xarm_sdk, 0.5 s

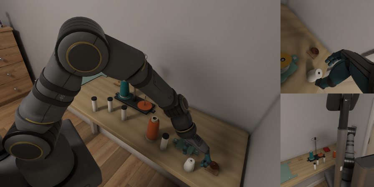R 457 -244 73, 0 0 -100, 27 -96 0, 52, tips 13 7 105, 18 72 106, 3 71 106. Camera 82 -357 569, 54 61 -58, 78 -63 6
arm.set_servo_cartesian([456.9, -244.1, 72.6, -180.0, -0.2, 15.8])
arm.set_gripper_position(548)
arm.move_thumb(12.8, 7.0, 104.5)
arm.move_index(18.0, 71.8, 105.7)
arm.move_middle(3.4, 71.3, 105.7)

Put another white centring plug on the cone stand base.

arm.set_servo_cartesian([456.7, -242.8, 32.6, -180.0, -0.2, 15.9])
arm.set_gripper_position(379)
arm.move_thumb(12.9, 14.8, 104.5)
arm.move_index(18.0, 64.0, 105.7)
arm.move_middle(3.5, 60.7, 105.7)
